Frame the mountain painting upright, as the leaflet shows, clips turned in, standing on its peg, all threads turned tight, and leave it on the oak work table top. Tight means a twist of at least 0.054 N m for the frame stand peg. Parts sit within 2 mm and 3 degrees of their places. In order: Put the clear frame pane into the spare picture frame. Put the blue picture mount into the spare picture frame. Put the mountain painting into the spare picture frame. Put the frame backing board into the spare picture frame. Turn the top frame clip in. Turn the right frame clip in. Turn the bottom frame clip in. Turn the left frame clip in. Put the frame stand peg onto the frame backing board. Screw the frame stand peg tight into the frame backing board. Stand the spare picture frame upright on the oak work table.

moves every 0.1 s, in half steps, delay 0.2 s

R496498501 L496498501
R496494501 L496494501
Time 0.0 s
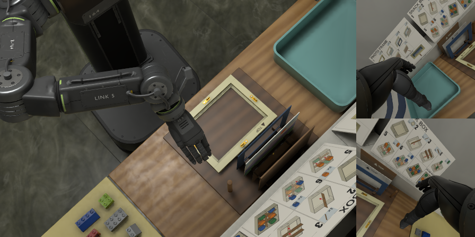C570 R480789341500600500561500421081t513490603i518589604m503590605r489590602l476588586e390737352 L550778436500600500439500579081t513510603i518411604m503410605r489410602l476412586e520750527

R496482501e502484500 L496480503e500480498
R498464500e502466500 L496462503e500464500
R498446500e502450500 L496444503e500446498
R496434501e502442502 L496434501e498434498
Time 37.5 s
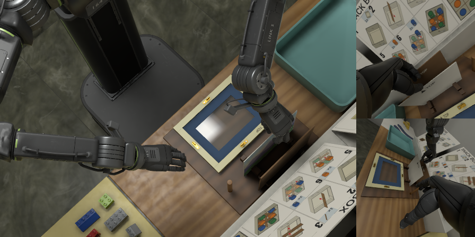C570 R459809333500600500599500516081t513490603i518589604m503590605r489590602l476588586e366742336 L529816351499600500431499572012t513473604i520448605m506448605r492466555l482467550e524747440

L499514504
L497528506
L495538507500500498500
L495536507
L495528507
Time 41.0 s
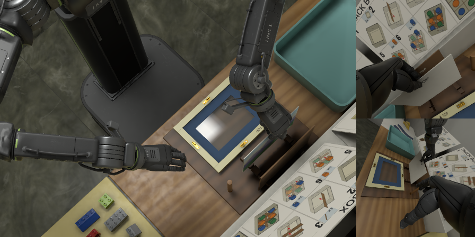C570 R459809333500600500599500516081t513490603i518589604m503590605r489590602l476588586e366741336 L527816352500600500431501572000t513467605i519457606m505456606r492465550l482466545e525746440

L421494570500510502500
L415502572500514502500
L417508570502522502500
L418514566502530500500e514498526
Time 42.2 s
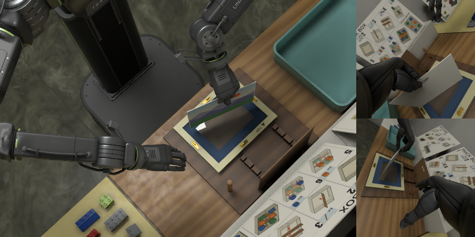C570 R459809334500600500599500516081t513490603i518589604m503590605r489590602l476588586e366742336 L496816377500600499461501592000t513467605i520457606m505456606r492465550l482466545e532742453

L499500504500502502500
hold
hold
hold
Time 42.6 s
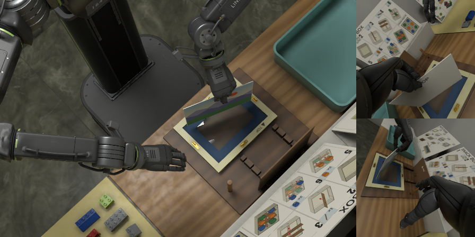C570 R459809333500600500599500516081t513490603i518589604m503590605r489590602l476588586e366742336 L494816379500600500463500593000t513467605i520457606m505456606r492465550l482466545e532742453

L498510502496494499500
L496522503494490497500
L493528505494484497500
L493526507494480497500
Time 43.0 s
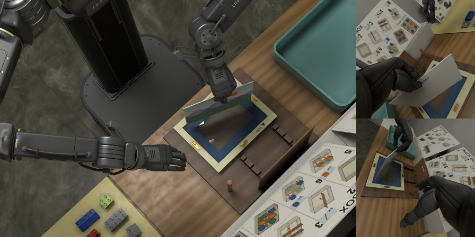C570 R459809334500600500599500516081t513490603i518589604m503590605r489590602l476588586e366742336 L494817379500600500463500593000t513467605i520457606m505456606r492465550l482466545e532742453

L491516509496476499500
L489508512498474498500
L488502514500470500500e489510477
L484500516502468500500e486496470
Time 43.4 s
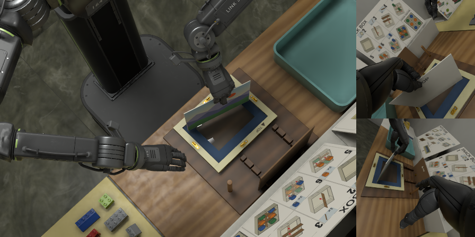C570 R459809333500600500599500516081t513490603i518589604m503590605r489590602l476588586e366742336 L493821379502600496453504588000t513467605i520457606m505456606r492465550l482466545e531748451

L482498519505470503500e483480466
Re504498499 L481498521507472505500e481470464
L479498525511480509500e484462472
L478500527516488514500e485458478
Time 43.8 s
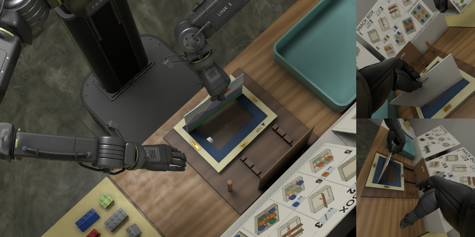C570 R459809334500600500599500516081t513490603i518589604m503590605r489590602l476588586e366742336 L491821381502600497439503579000t513467605i520457606m505456606r492465550l482466545e529748447

L481498525518494516500e490456487
L483500521519496518500e495466495
L486500516518498516500e500480500
L491502511516500514500e503492504
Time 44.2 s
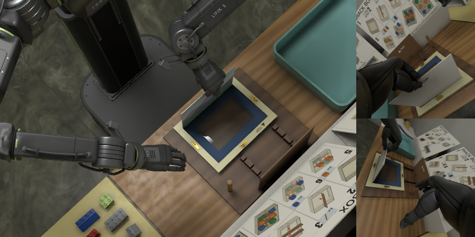C570 R459809333500600500599500516081t513490603i518589604m503590605r489590602l476588586e366741336 L487822385495600505432493573000t513467605i520457606m505456606r492465550l482466545e526742443

L501502504512500512500e500498502
Re502504500 L509504495510500511500
L520504481507500507500
L530506472505500505500
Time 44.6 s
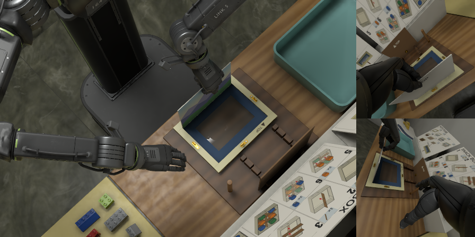C570 R459809333500600500599500516081t513490603i518589604m503590605r489590602l476588586e366741336 L485822387487598514432481571000t513468605i519457606m505456605r492465550l482466545e526739442

L535508465
L537512464
L530512472
L522510481
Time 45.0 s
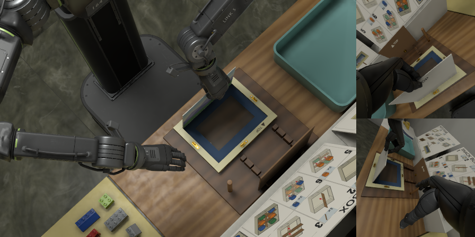C570 R459809334500600500599500516081t513490603i518589604m503590605r489590602l476588586e366742336 L489823383483597518433475570000t513468605i519457606m505457605r492465550l482466545e526740443

hold
hold
hold
hold
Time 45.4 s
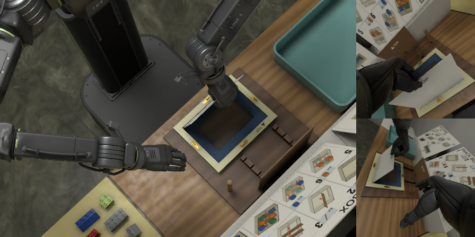C570 R459809333500600500599500516081t513490603i518589604m503590605r489590602l476588586e366742336 L493824379483597518433475570000t513468605i519457606m505457605r492465550l482466545e526742442

hold
L506506497t500497499i500502499m500501499
L513510490t500501500i500501500m500501500
L518516487i500499500m500499500
L520522485t500502500i500498500m500498500
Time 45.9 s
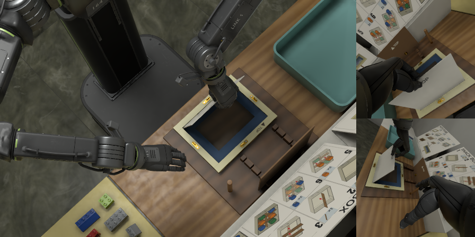C570 R459809333500600500599500516081t513490603i518589604m503590605r489590602l476588586e366742336 L494825378483597518433475570000t513468605i520457606m505456605r492465550l482466545e526742442

L522526485t500502500i500497500m500497500
L524528485500500500500t500502500i501493501m500497500
L524530485t500507499i501489499m500491500r500500502l500500501
L522532487t500514499i500480497m500487500
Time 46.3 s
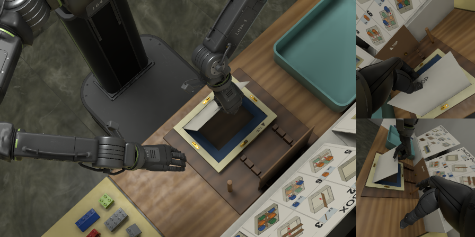C570 R459809333500600500599500516081t513490603i518589604m503590605r489590602l476588586e366742336 L497828375483597518433475570003t512471605i519457606m505454605r492465550l482466545e526744441

L522532487t500517499i499480497m500483500
L520534487t500513500i500484499m500485500r500500502l501502503
L519536489500500500500i500492501
L519536491t500502500
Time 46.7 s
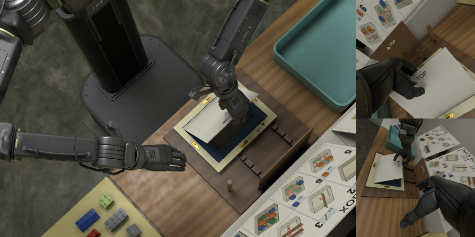C570 R459809333500600500599500516081t513490603i518589604m503590605r489590602l476588586e366742336 L501834372482597518433475570035t512485604i519437604m505439606r492466552l482466546e525748440

L517538492r500500502l500500502
L517540492
L513542492i500501500
L511542494r500501501e486528488
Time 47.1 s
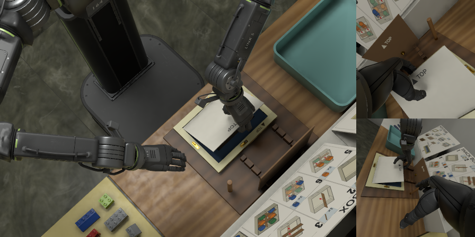C570 R459809333500600500599500516081t513490603i518589604m503590605r489590602l476588586e366742336 L504840370482597519433474570044t512489604i520432605m505432605r492466554l483468549e524753439

L509544495l500500501e484528486
L509542493
L509532493
L511520490e492528499
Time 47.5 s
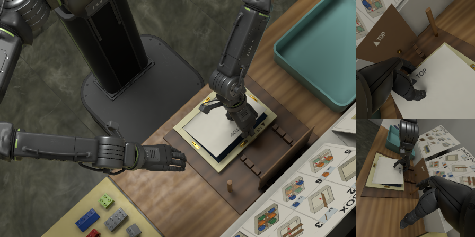C570 R459809333500600500599500516081t513490603i518589604m503590605r489590602l476588586e366741336 L506848369482597519433474570044t512489604i520432605m505432605r492467555l482468550e522758437

L511510490e494526501
L511504492e496522503
L509500495e496514501
Re502506500 L509496495
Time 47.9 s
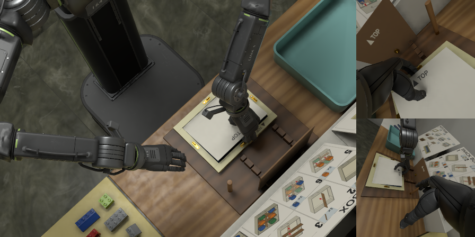C570 R459809333500600500599500516081t513490603i518589604m503590605r489590602l476588586e366741336 L508852367482597519433474570044t512489604i520432605m505432605r492467555l482467550e520762437

L506494497
L504490497
L498478502
L495468507
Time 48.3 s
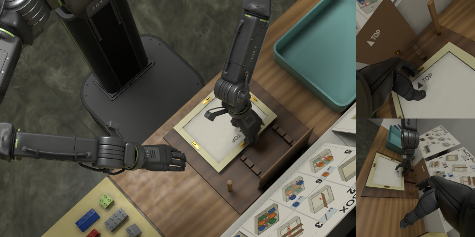C570 R459809333500600500599500516081t513490603i518589604m503590605r489590602l476588586e366742336 L510851365482597519433474570044t512489604i520432605m505432605r492467555l482467550e520764437

L493462511
L492464513
L491472511
hold
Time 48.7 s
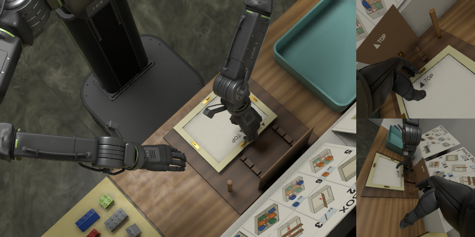C570 R459809333500600500599500516081t513490603i518589604m503590605r489590602l476588586e366742337 L509846366483597518433475570044t512489604i520432605m505432605r492467555l482467550e522761438

hold
L499496504
hold
hold
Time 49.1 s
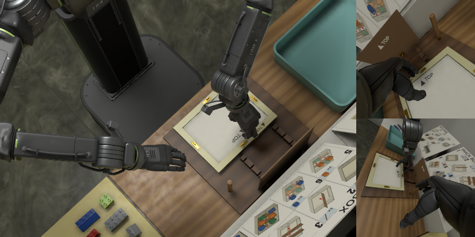C570 R459809333500600500599500516081t513490603i518589604m503590605r489590602l476588586e366742337 L508844367483597518433475570044t512489604i520432605m505432605r492467555l482467550e523759439

hold
L509484495498500498500t500497500i500503500m500503500
L520468485495500497500t500492500i500508500m500509500
L534442471493500493500t500488500i500512500m500512500
L545424461491500491500t500489500i500512500m500512500
L554410454488500489500t500491500i500505500m500505500
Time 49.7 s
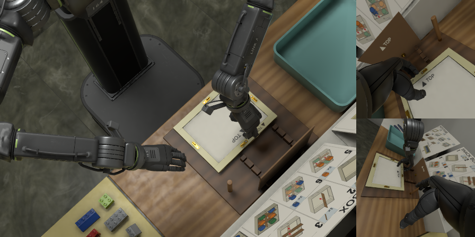C570 R459809333500600500599500516081t513490603i518589604m503590605r489590602l476588586e366742337 L509842366483597518433476570039t512486604i520435605m505435605r492467555l482467550e523758439

L560406451488500489500t500498500i500505500m500504500e499458494
L567410448486500486500t500498500e494458489
L571418446484500484500i500501500
L577436443482500484500t501495499i500502499m500504499r500500498l500500498
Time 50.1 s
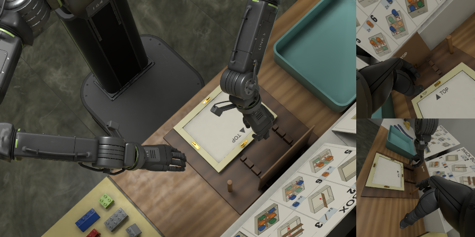C570 R459809333500600500599500516081t513490603i518589604m503590605r489590602l476588586e366742337 L518828358488599512432483571017t512475604i520446605m505446606r492467555l482467550e524752439

L577456445484500484500t501500500i500501500m500501500r499500500l500499500
L564476453488500488500t500496499i500503500m500503499r500499499l500500499
L549492463t500501500i500499500m500499500r500500501l500500501
L531500475495500497500i500499500
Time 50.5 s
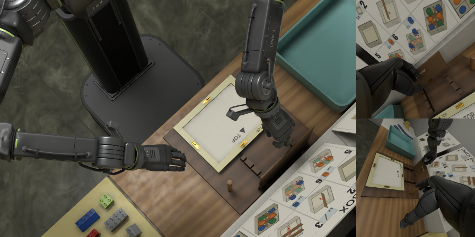C570 R459809333500600500599500516081t513490603i518589604m503590605r489590602l476588586e366742337 L530817348497600503431495572012t513473604i520448605m505449605r492467554l482467549e522748436

L518504485t500501501
hold
hold
L500500502
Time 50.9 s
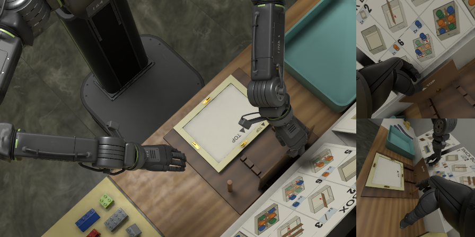C570 R459809333500600500599500516081t513490603i518589604m503590605r489590602l476588586e366742337 L537816342500600501431499572013t513473604i520448605m505448605r492467555l482467550e519751433

hold
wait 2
L501514504
L500528502
L500536502
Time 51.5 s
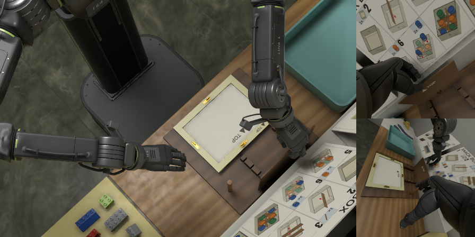C570 R459809333500600500599500516081t513490603i518589604m503590605r489590602l476588586e366742337 L538817342500600500431500572013t513473605i520448605m505448605r492467555l482467550e519751432

L500536502
L500528502
L498520502
hold
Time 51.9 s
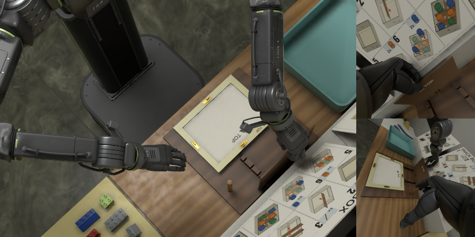C570 R459809333500600500599500516081t513490603i518589604m503590605r489590602l476588586e366742337 L538822342500600500431500572013t513473605i520448605m505448605r492467555l482467550e517755431

L501504504
hold
hold
hold
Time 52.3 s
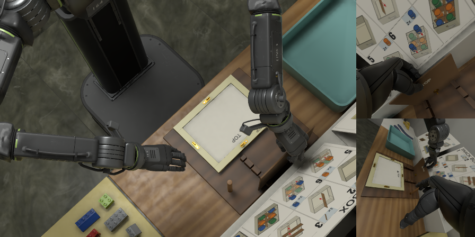C570 R459809333500600500599500516081t513490603i518589604m503590605r489590602l476588586e366742337 L538824341500600500431500572013t513473605i520448605m505448605r492467555l482467550e517757431

Lt500494500i500504500m500505500
hold
Li500504500
Lt500495500i500505500m500505500
Lt500495500m500505500
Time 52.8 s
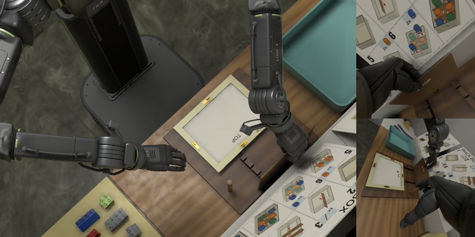C570 R459809333500600500599500516081t513490603i518589604m503590605r489590602l476588586e366742337 L538825341500600500431500572005t513469605i520451605m505452605r492467555l482467550e517757431

Lt500499500i500505500m500501500
Lt500496499i500501500m500501499
Lt501491497i499502499m500503498r500499499l500500499
Lt501488495i499503498m500505497r500500497l501500498
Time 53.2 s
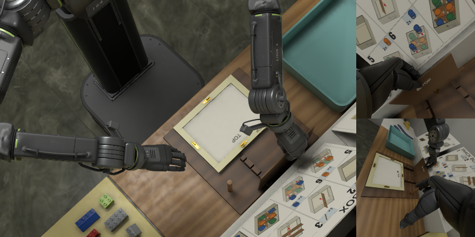C570 R459809333500600500599500516081t513490603i518589604m503590605r489590602l476588586e366742337 L538824341500600500431500572001t513468606i520454606m505454606r492467555l482467550e517757431

Lt501489496i499504498
L499498504i499506498m500506497l501500498
Lr500500498l501500498
Lr500500498
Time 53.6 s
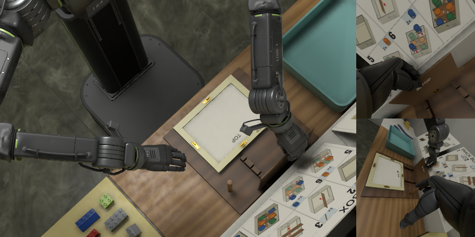C570 R459809333500600500599500516081t513490603i518589604m503590605r489590602l476588586e366742337 L538825341500600500431500572000t513466605i520454605m505454605r492467553l483467548e517757431

hold
Lt501489496i499505498m499505498r500500498l500500498
hold
L499496504
L499484504r499499498l500499498e500490498
L499468504e502476500
L501454504
